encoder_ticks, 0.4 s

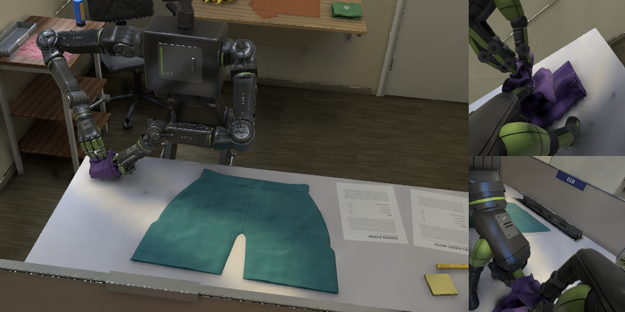R joints -29 82 -4 132 -132 14 -149, 352 -227 824, 15 36 -92, 84 43 31, 1, tips 18 38 125, 22 54 127, 6 54 127, -13 47 122, -27 49 110. L joints 56 13 -88 101 43 -54 21, 352 -132 750, 2 -2 -100, -32 95 -2, 19, tips 59 -51 111, 26 -138 103, 6 -33 82, -8 -30 78, -19 -32 72. Torso joints 367. Base. Camera 1849 489 2027, -79 -12 -60, -19 98 4
1716,2976,1999,3544,548,2212,348,1,18,38,125,22,54,127,6,54,127,-13,47,122,-27,49,110,2688,2192,1042,3201,2537,1432,2284,19,59,-51,111,26,-138,103,6,-33,82,-8,-30,78,-19,-32,72,367,0,0,2048

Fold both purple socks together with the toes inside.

1579,2922,2102,3563,433,2201,351,0,23,89,91,18,22,109,5,37,117,-12,47,121,-27,49,110,2688,2192,1043,3201,2537,1432,2285,19,59,-52,111,26,-138,103,6,-33,83,-9,-30,78,-17,-32,73,368,0,0,2048
